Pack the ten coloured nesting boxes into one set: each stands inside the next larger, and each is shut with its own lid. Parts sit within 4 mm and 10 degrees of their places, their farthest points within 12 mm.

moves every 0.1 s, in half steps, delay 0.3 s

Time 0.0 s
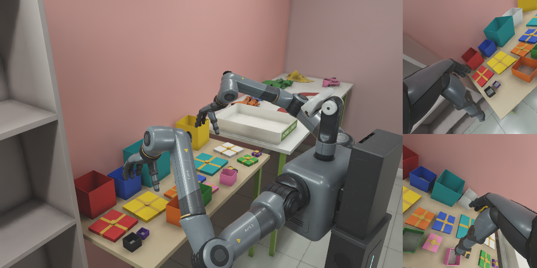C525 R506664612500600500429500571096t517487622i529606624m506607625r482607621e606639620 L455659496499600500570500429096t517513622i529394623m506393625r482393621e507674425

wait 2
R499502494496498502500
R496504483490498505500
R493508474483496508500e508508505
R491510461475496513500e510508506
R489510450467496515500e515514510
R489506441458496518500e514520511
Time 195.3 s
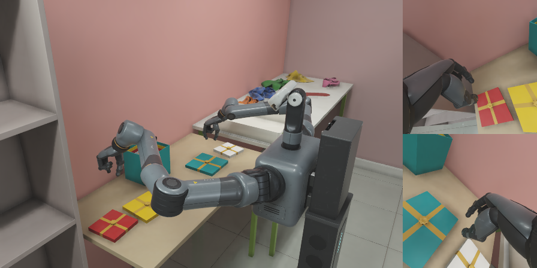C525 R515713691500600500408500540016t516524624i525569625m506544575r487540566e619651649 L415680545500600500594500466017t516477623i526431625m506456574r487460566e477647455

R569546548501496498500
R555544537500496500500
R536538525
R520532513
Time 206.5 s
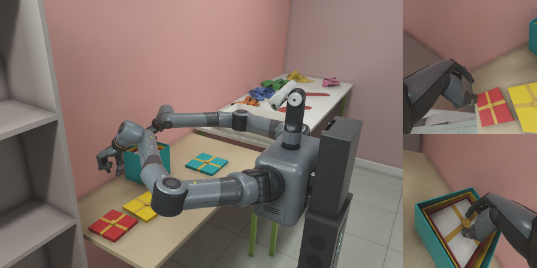C525 R432706637501600500401501512016t516524623i526569625m506543574r487540566e546661629 L414680545500600500594500466017t516477623i526431625m506456574r487460566e477647455

R573456541500512500500 L494574482500532500500
R582464546500520500500 L496572483500534500500
R585470549500526500500e578480549 L493570484500534500500
R585474549498530499500 L493570484500534500500e506508490
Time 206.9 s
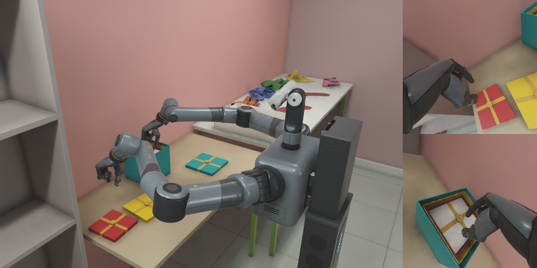C525 R439697641501600500401501514016t517524623i526569625m506543575r487540566e553658636 L413691542500600500589500453017t516477623i526431625m506456574r487460566e479650451

R582478546498534499500 L494572487500534500500
R580480545498536499500 L496574488502532501500
R580482545501534498500 L498576492500528500500
R580482545499534497500 L497568493500522500500
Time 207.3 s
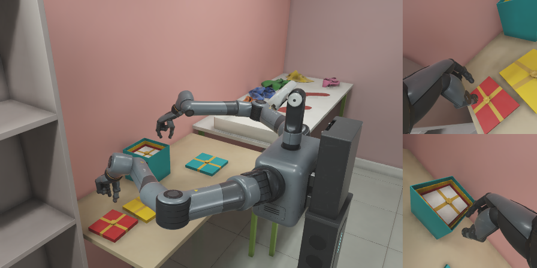C525 R457690651500600500405500531016t517524623i526569625m506543575r487540566e571655646 L412707539500600500574500433017t517477623i526431625m506456574r487460566e481653448

R582480546498534499500 L498552496
R582482546500532500500e568476507 L501538498500504500500
R573484541501524498500 L503518499
R561486534499518497500
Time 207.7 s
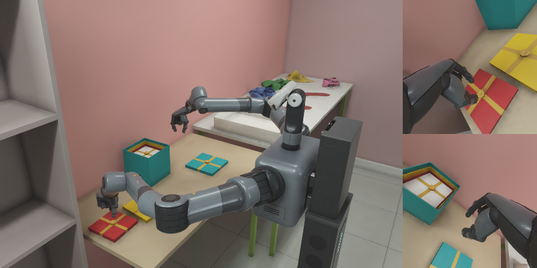C525 R475686660501600500416501554016t517524623i526569625m506543575r487540566e585652651 L411722538500600500558500419017t516477623i526431625m506456574r487460566e480657449

R545490526498512499500 L500500500
R531494519500506500500
R517496511
hold
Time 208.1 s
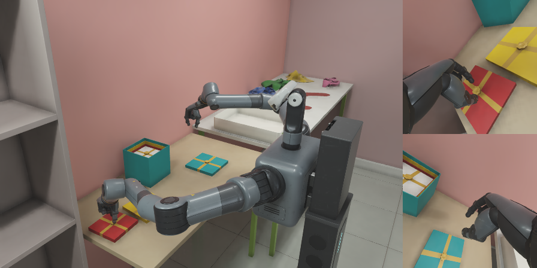C525 R490683669501600500428501569016t517524623i526569625m506543575r487540566e599648652 L411727537500600500557500418017t517477623i526431625m506456574r487460566e479659449

hold
hold
L499506502
L497512501502500501500
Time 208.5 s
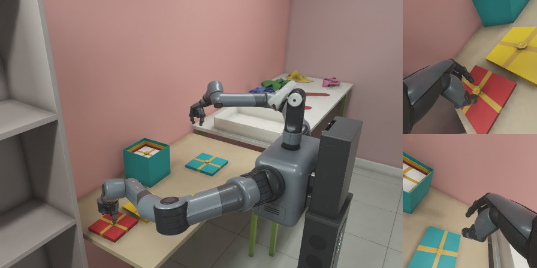C525 R495682671500600500430501571016t517524623i526569625m506543575r487540566e603647651 L411727537500600500557500418017t516477623i526431625m506456574r487460566e479659449

L497516501
L500514500
L500516500
L500514500
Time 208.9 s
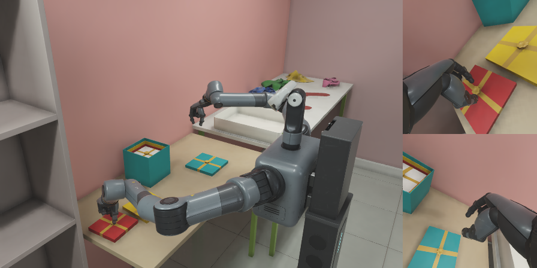C525 R495682671500600500430501571016t517524623i526569625m506543575r487540566e603647651 L411728538500600500557500418017t516477623i526431625m506456574r487460566e479660449

L500508500
hold
hold
Lt500495500i499506500
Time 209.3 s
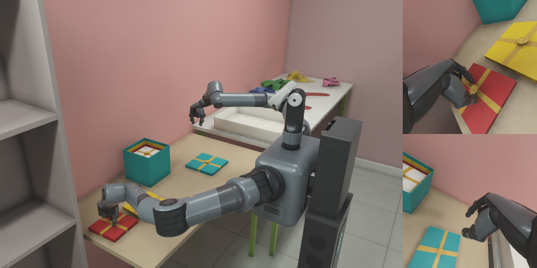C525 R495682671501600500430501571016t517524623i526569625m506543575r487540566e603647651 L410732538500600501557501418017t516477623i526431625m506456574r487460566e479661450

hold
Li499506499
Lt500501500i499507499
Lt501501500i500502500
Lt501496499i500504499m500500499r500500499
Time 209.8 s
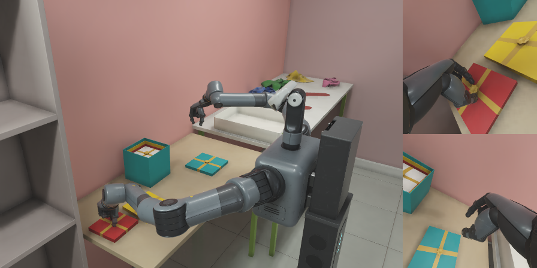C525 R495682671501600500430501571016t517524623i526569625m506543575r487540566e603647651 L410732538500600501557501418012t516474624i525434625m506456574r487460566e479661450

Li500502499m500500497r500500497
Lt500494499i500503499
Lm500500497r500500497
Lm500500497
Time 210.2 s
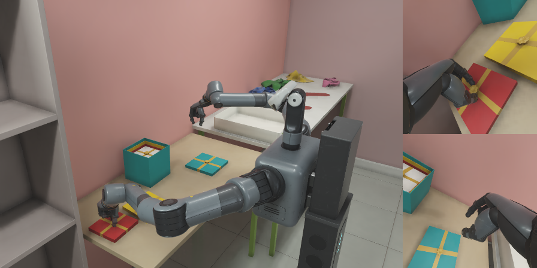C525 R495682671501600500430501571016t517524623i526569625m506543575r487540566e603647651 L410732538500600501557501418011t517475624i525438625m506456574r487460566e479661450

hold
hold
L500494500
L500486500
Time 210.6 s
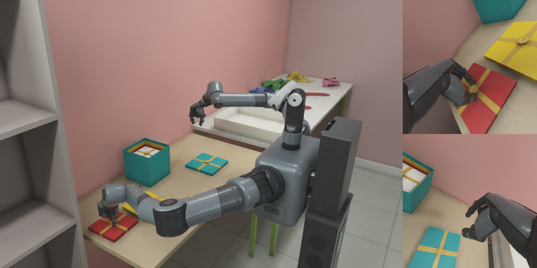C525 R495682671501600500430501571016t517524623i526569625m506543575r487540566e603647651 L410732538500600501557501418009t516473623i525437625m506456570r487459562e479662450

L500474500
L500470500
L501478498
hold
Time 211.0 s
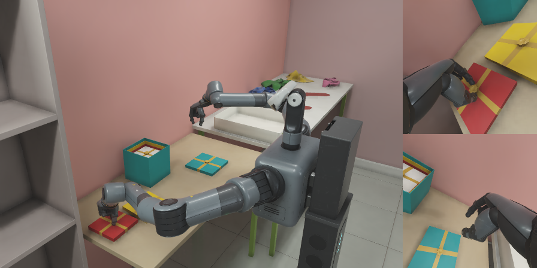C525 R495682671501600500430501571016t517524623i526569625m506543575r487540566e603647651 L410730538500600501557501418009t516473623i525437625m506456569r487460562e479661450

hold
hold
L501480506
L503458514
L507436535
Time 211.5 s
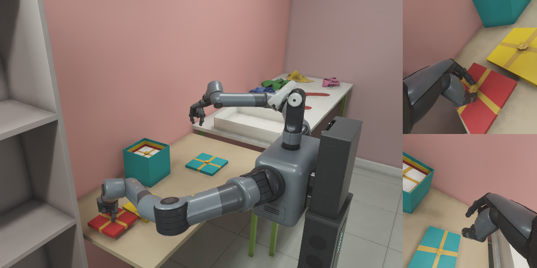C525 R495682671501600500430501571016t517524623i526569625m506543575r487540566e603647651 L411727538500600501557501418009t516473623i525437625m506456569r487460562e479659449

L511428554
L514428575
L517434586e476492546
L518440592e473488559
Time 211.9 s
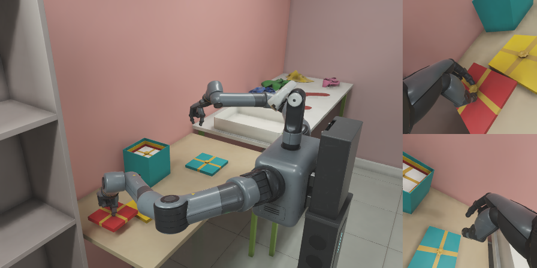C525 R495682671501600500430501571016t517524623i526569625m506543575r487540566e603647651 L411719541500600501557501418009t516473623i525437625m506456569r487460562e479658450

L520444593
L521450595
L520452597
L518456599
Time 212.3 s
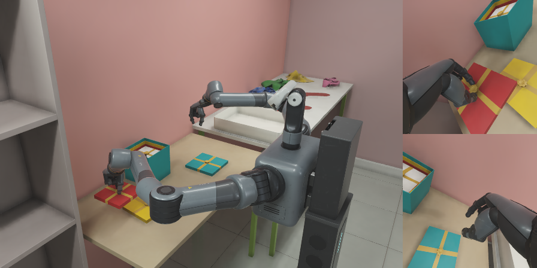C525 R495682671501600500430501571016t517524623i526569625m506543575r487540566e603647651 L415705558500600501557501418009t516473623i525437625m506456569r487460562e474656460

L520456600
L522460601
L522462601e498482591
L519464602502502501500
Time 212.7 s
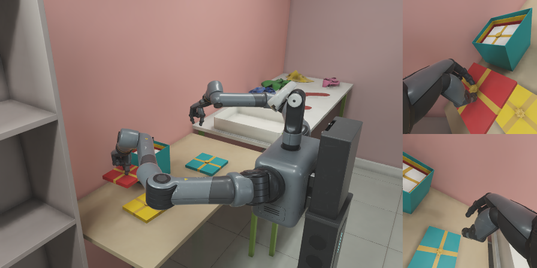C525 R495681671501600500430501571016t517524623i526569625m506543575r487540566e602647651 L420694579500600500557500418009t516473623i525437625m506456569r487460562e469655476

L521464603
L523472604
L521478605
L520492604
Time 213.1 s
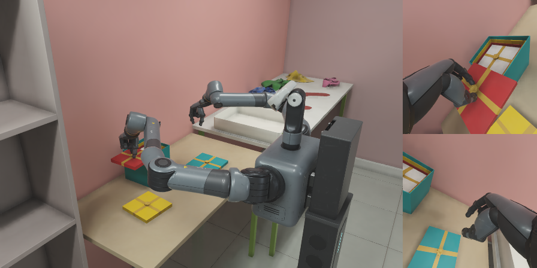C525 R495681671501600500430501571016t517524623i526569625m506543575r487540566e603647651 L424686600500600501556500417009t516473623i525437625m506456569r487460562e469652496

L519506602
L516528581
L512544557
L504548531
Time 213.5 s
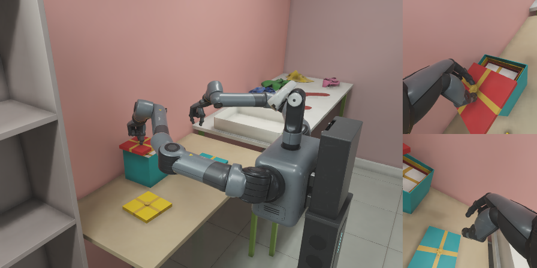C525 R495682671501600500430501571016t517524623i526569625m506543575r487540566e603647651 L429682623501600501556500417009t516473623i525437625m506456569r487460562e476650519

L500538512
L497522501
hold
hold
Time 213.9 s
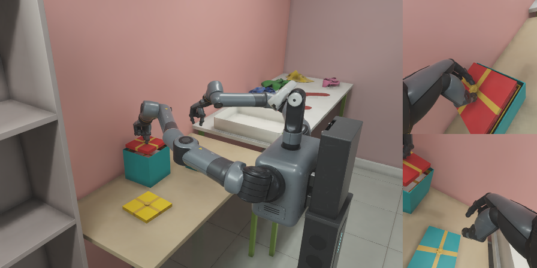C525 R495682671501600500430501571016t517524623i526569625m506543575r487540566e603647651 L433690636501600501556500417009t516473623i525437625m506456569r487460562e486653535

hold
L502500501
L502504501
L502506501
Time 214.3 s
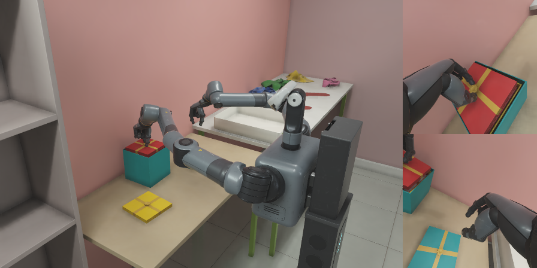C525 R495682671501600500430501571016t517524623i526569625m506543575r487540566e603647651 L432693636500600501556501417009t516473623i525437625m506456569r487460562e486655535

L503506499
L503508499t502496500i500504499r500499499
L498510499
L500512500
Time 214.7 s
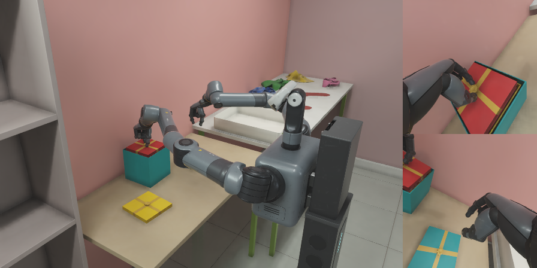C525 R495682671501600500430501571016t517524623i526569625m506543575r487540566e603647651 L432693637500600501556501417009t516473623i525437625m506456569r487460562e486655535

L500512500
Le499496497
hold
hold
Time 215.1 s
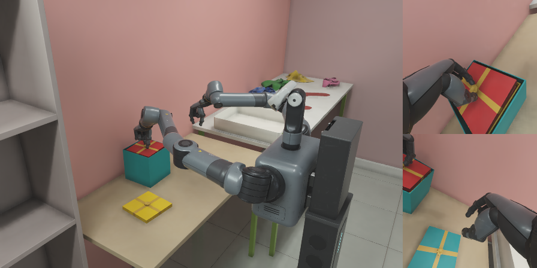C525 R495682671501600500430501571016t517524623i526569625m506543575r487540566e603647651 L433695637501600501556501417009t517473624i525437625m506456569r487459561e485656535

hold
hold
hold
L499502502492500502500
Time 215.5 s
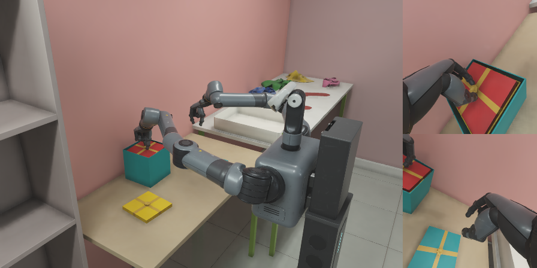C525 R495682671501600500430501571016t517524623i526569625m506543575r487540566e602648651 L433696637500600501556501417009t517473624i525437625m506456569r487459561e485656535

L501504503487502501500
L505504503490502501500
L503508499
L499514497
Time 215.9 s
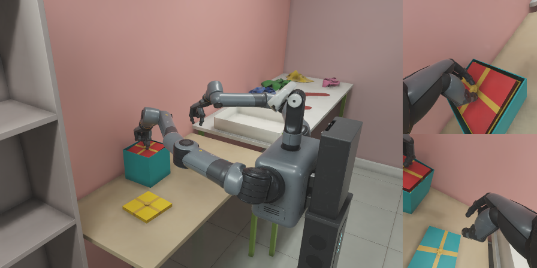C525 R494682671501600500430501571016t517524623i526569625m506543575r487540566e602648651 L432697636500600499556499417009t517473624i525437625m506456569r487459561e487656537

L497520498
L498518499t500496499
L502514501t500496499i500505499
L500508500
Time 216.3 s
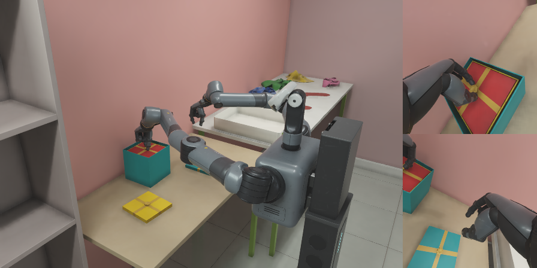C525 R495682671500600500430501571016t517524623i526569625m506543575r487540566e603648651 L433699637500600494555495417009t517473624i525437625m506456569r487459561e492656541

hold
hold
hold
Lt500498500i500502500
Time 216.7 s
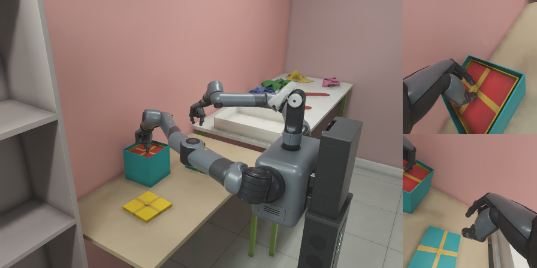C525 R495681671500600500430501571016t517524623i526569625m506543575r487540566e602648651 L433701637500600495555496417008t517472624i525438625m506456569r487459561e491657541

L498502499t500499500i500499500
Lt500501500
L500502500t500502500i500498500
Lt500503500i500498500
Lt500503500i500497500
Lt501504500i501494500m500500502r500501502
Lt501502500i501494500m500500504r500501504
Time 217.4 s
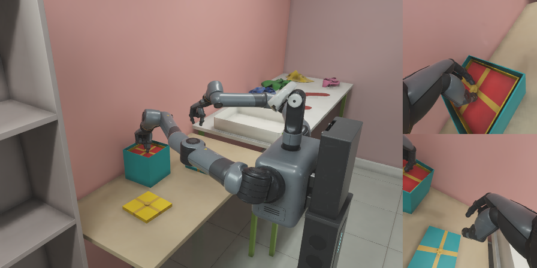C525 R495682671501600500430501571016t517524623i526569625m506543575r487540566e602648651 L433701637500600494555496417010t516473624i525436625m506456569r487459561e491657541

Li500495500m500500504r500501504
Lm500500503r500500503
Lm500500502
Lr500500501
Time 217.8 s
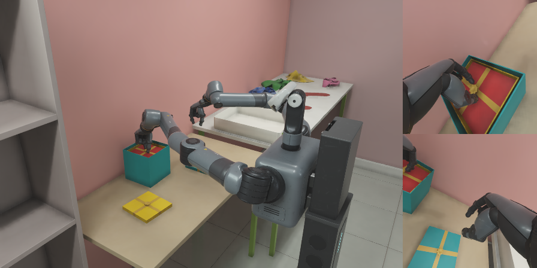C525 R495682671501600500430501571016t517524623i526569625m506543575r487540566e602648651 L433701637500600494555496417016t517477624i525431625m506457571r487459563e491657541

L499496497
L501480494
L501464487i500501500
L504458467i500502500
L507460448
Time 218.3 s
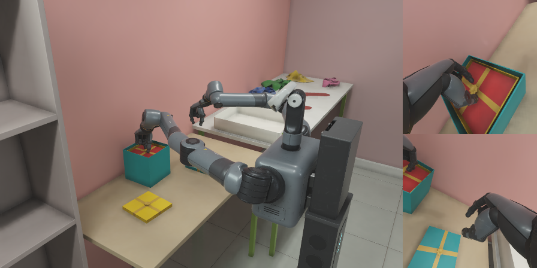C525 R495682671500600500430501571016t517524623i526569625m506543575r487540566e602648651 L433701637500600494555496417018t517477624i526429625m506457574r487460566e491657541

L510468428
L512478409501502498500e440484380
L515490396501504498500e449492374
L516500392501506498500e463504373
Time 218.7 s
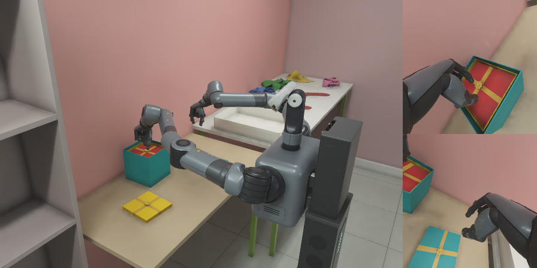C525 R495682671500600499430501571016t517524623i526569625m506543575r487540566e603648651 L433693630499600495555496417017t517477624i526431625m506457574r487460566e481654529

L516508392501506498500e477506377
L515516394502508497500e489506382
R500500500 L515524396502508497500e499506388
L516534399501508498500
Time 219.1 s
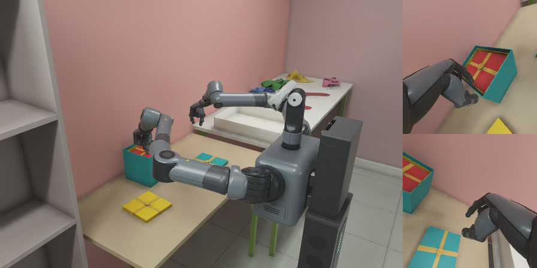C525 R495681671500600499430501571016t517524623i526569625m506543575r487540566e603647651 L436690610498600496553498416017t517477624i526431625m506457574r487460566e470653503

L514550405501506498500
L511566415502506497500
L508578430502506497500
L507588448501506498500
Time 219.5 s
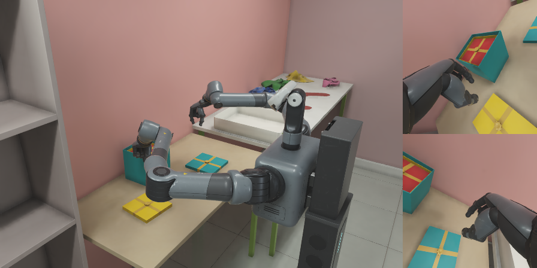C525 R495682671501600499430501571016t517524623i526569625m506543575r487540566e603647651 L439695588498600498549499413017t517477624i526431625m506457574r487460566e469654478

L506590464501506498500
L505584477
L500568488e502522497
L500550496e499514502
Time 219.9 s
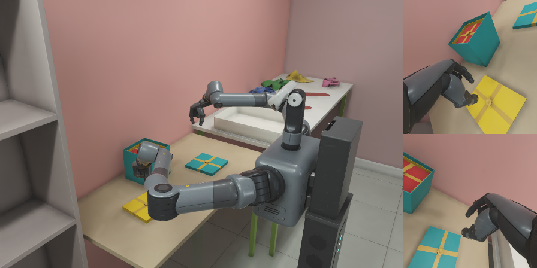C525 R495682671500600500430501571016t517524623i526569625m506543575r487540566e603647651 L440710572499600500545500411017t517477624i526431625m506457574r487460566e473659463

L501532498
L501516498
hold
hold
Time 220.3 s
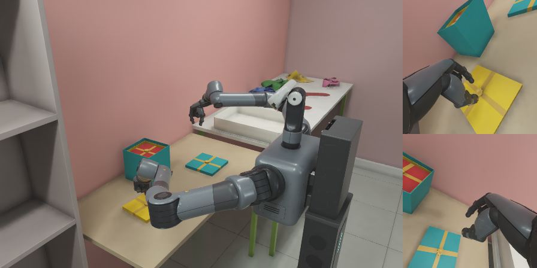C525 R494682671500600500430501571016t517524623i526569625m506543575r487540566e603647651 L441725569500600500544500410017t517477624i526431625m506457574r487460566e474663461

hold
L501506503500502500500
L501510503
L499514502
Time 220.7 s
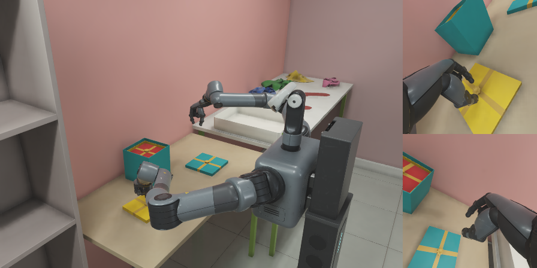C525 R495682671500600500430501571016t517524623i526569625m506543575r487540566e602648651 L441727569500600500544500410017t517477624i526431625m506457574r487460566e474664461

L500514500
L500514500
L500514500
hold
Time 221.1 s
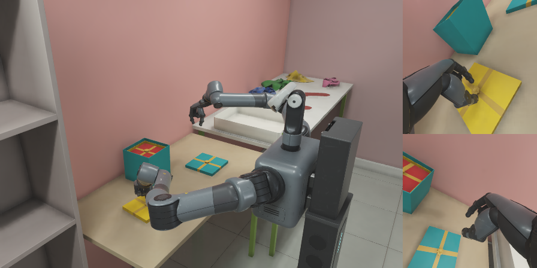C525 R495682671501600500430501571016t517524623i526569625m506543575r487540566e602648651 L441729570500600500543500410017t517477624i526431625m506457574r487460566e473665461

hold
hold
Lt500495500i500506500
hold
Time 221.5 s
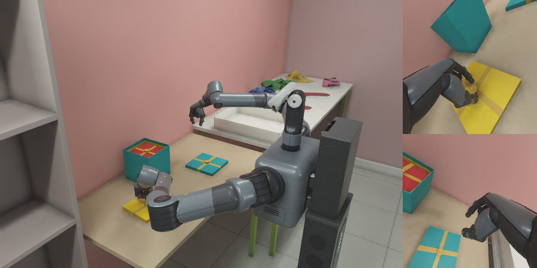C525 R495682671501600500430501571016t517524623i526569625m506543575r487540566e602648651 L441732570500600500543500410017t517477624i526431625m506457574r487460566e473667461

Lt500495500i500506500
Lt500495500i500506500
Lt500498499i500504499
Lt500497499i500504498m500500498r500500498
Lm500500497r500500497
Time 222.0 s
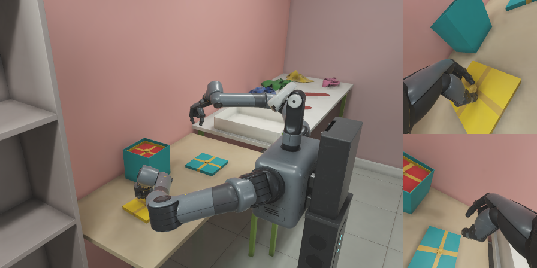C525 R495682671501600500430501571016t517524623i526569625m506543575r487540566e602648651 L441732570500600500543500410010t517473624i525436625m506457574r487460566e473667461

Lt501493499i500505499m500500497
Lt501494499m500500497r500500497
hold
hold
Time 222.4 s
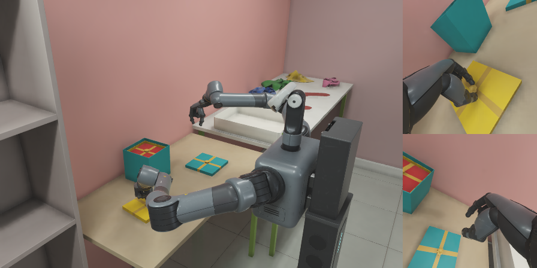C525 R495682671501600500430501571016t517524623i526569625m506543575r487540566e602648651 L441732570500600500543500410010t517473624i525437625m506456573r487460565e473667461

L500494500
L500486500
L500474500
L500470500
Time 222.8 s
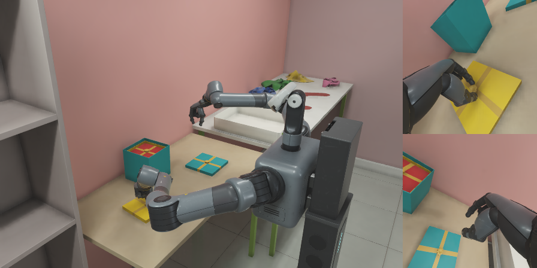C525 R495682671501600500430501571016t517524623i526569625m506543575r487540566e602648651 L441732570500600500543500410009t517472624i525437625m506456570r487460562e473667461

L500478500
hold
L500498500
hold
